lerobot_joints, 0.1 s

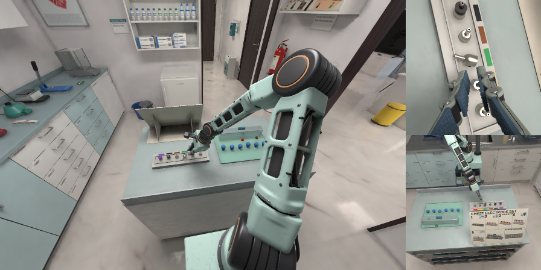R joints 36 40 44 122 -31 7 -70, 529 113 956, 35 37 -86, 93 2 38, 15. Torso joints 429. Base. Camera 2 122 1571, 72 -11 -68, -16 -99 0
{"j1.pos": 35.9, "j2.pos": 40.1, "j3.pos": 44.3, "j4.pos": 122.4, "j5.pos": -30.5, "j6.pos": 6.9, "j7.pos": -69.6, "grip.pos": 11, "t1.pos": 428.9, "forward.pos": 0.0, "left.pos": 0.0, "turn_left.pos": 0.0}

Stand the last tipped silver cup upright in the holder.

{"j1.pos": 21.3, "j2.pos": 33.2, "j3.pos": 31.1, "j4.pos": 125.6, "j5.pos": -32.3, "j6.pos": 0.3, "j7.pos": -67.2, "grip.pos": 11, "t1.pos": 428.8, "forward.pos": -0.1, "left.pos": 0.0, "turn_left.pos": 0.0}
